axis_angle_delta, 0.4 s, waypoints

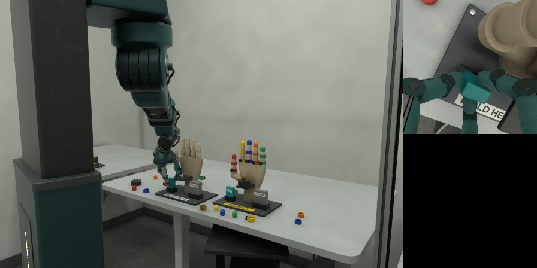R 464 532 62, 27 5 -96, 24 -97 2, 19, tips 0 -17 152, 16 9 152, -16 9 152. Base. Camera -257 -669 459, 59 79 -14, 80 -60 0

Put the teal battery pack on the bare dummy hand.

position: 0.1 0.0 -0.2; rotation: -0.95 0.30 0.06 0.1; gripper: 0.4; thumb: 0.0 0.1 0.0; index: -0.5 -0.1 -0.2; middle: 0.6 -0.3 -0.3
